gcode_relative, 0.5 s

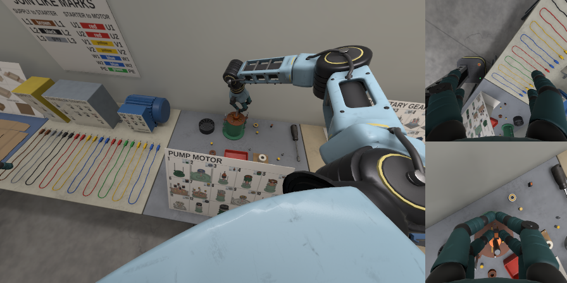R 542 -397 166, 5 -35 -93, -90 -43 12, 0, tips 19 -7 131, 19 6 130, -19 11 131, -19 -11 132. L 399 383 354, 0 0 -100, 100 0 0, 112, tips 19 66 131, 19 -66 131, -19 -66 131, -19 66 131. Base. Head -26 57. Camera 116 -30 687, 49 -23 -84, -43 -90 0

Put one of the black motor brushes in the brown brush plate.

T1 G91 G1 X0.5 Y1.4 Z-11.0 A-1.2 B2.8 C-0.1 S0.0
T2 G91 G1 X0.0 Y0.4 Z-0.1
